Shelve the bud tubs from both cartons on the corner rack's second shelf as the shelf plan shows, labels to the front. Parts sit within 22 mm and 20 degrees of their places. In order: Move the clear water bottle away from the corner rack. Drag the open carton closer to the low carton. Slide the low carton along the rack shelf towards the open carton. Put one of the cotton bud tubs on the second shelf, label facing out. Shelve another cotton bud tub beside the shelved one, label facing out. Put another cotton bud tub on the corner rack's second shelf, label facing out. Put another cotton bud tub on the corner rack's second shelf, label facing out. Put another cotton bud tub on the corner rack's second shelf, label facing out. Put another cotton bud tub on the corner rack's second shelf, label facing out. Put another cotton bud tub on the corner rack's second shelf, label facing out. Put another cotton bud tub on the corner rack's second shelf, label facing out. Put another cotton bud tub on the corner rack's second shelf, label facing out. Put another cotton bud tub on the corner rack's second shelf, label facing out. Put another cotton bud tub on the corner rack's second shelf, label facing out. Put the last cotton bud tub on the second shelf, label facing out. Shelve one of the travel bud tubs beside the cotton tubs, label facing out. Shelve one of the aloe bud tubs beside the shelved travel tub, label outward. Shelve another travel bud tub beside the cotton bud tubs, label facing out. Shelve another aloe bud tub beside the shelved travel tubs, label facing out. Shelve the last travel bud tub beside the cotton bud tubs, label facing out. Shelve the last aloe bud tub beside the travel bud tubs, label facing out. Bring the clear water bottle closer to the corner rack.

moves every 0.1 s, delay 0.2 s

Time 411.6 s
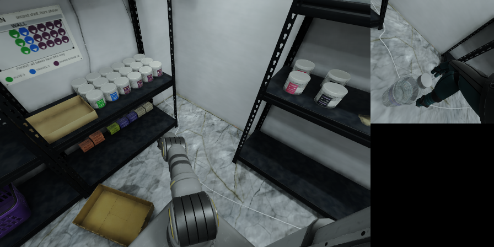C547 R491734410500600500579500561070t512498605i518581605m503580605e491628342 E452547

R503446485
R504446475
R506448467
R507450461e498434482
R507453461
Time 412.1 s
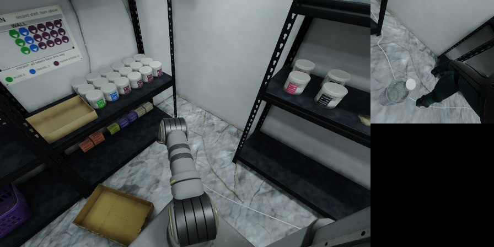C547 R492715406500600500579500562069t512498605i518581605m503580605e492605344 E452547

R507458463
R505468472
R503481482
hold
hold
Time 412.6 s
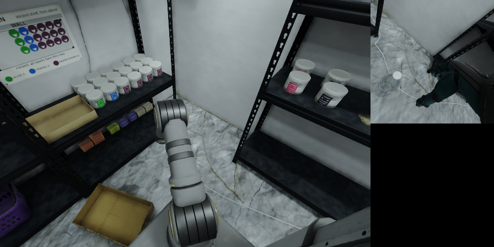C546 R493698391500600500578500562069t512498605i518581605m503580605e490584335 E452547

hold
hold
hold
hold
hold
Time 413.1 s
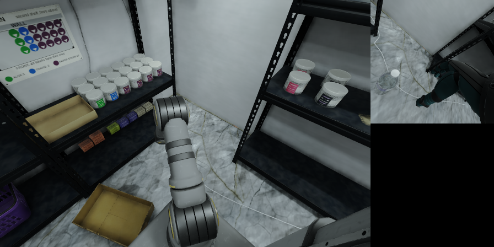C546 R493696388500600500578500562069t512498605i518581605m503580605e491581334 E452547

hold
hold
hold
hold
hold
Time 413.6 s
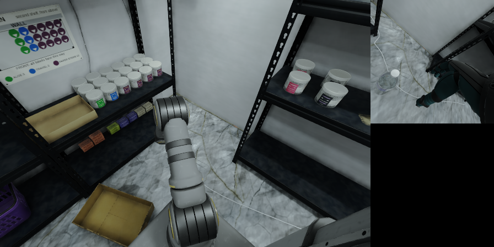C546 R493696389500600500578500562069t512498605i518581605m503580605e491582334 E452547

done
